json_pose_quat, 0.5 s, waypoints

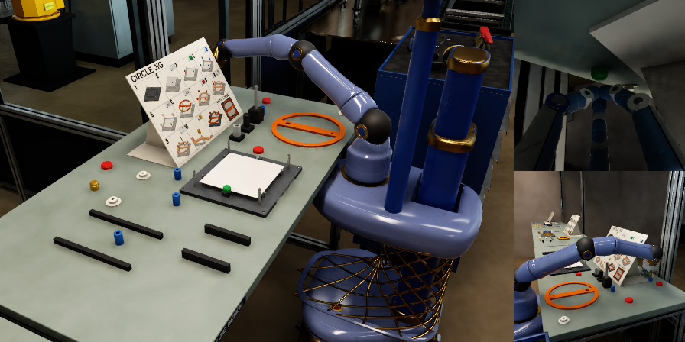R 768 2 38, 42 64 -64, -54 75 39, 0, tips 0 -8 147, 7 4 147, -6 4 148. Base. Camera -190 1340 747, 37 -76 -53, -90 -44 0
{"arm": {"position": [0.768, 0.002, 0.038], "rotation": [0.307, -0.206, 0.882, 0.291], "gripper": 0.000, "thumb": [0.000, -0.008, 0.147], "index": [0.007, 0.004, 0.147], "middle": [-0.006, 0.004, 0.148]}, "base": [0.000, 0.000, 0.000]}

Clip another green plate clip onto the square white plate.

{"arm": {"position": [0.769, 0.003, 0.026], "rotation": [0.308, -0.206, 0.882, 0.292], "thumb": [0.000, 0.000, 0.143], "index": [-0.002, -0.001, 0.142], "middle": [0.004, -0.002, 0.142]}}
